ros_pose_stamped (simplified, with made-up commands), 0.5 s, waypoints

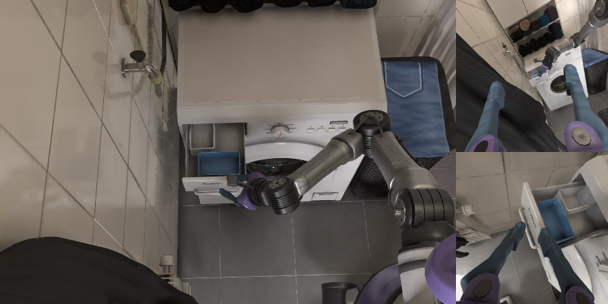R 458 -416 117, 61 -36 -70, -51 -86 1, 24. L 447 60 397, -6 -100 -7, -98 8 -20, 100. Camera 424 41 1458, 2 -38 -92, -100 2 -3
right_pose: {position: {x: 0.4581, y: -0.4165, z: 0.1172}, orientation: {x: 0.891, y: -0.241, z: 0.370, w: 0.104}}
right_gripper: {position: 0.0240}
left_pose: {position: {x: 0.4473, y: 0.0603, z: 0.3968}, orientation: {x: 0.445, y: -0.580, z: 0.514, w: 0.448}}
left_gripper: {position: 0.1000}

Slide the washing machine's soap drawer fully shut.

right_pose: {position: {x: 0.4657, y: -0.4058, z: 0.0753}, orientation: {x: 0.860, y: -0.324, z: 0.369, w: 0.140}}
left_pose: {position: {x: 0.4473, y: 0.0602, z: 0.3969}, orientation: {x: 0.445, y: -0.580, z: 0.514, w: 0.448}}
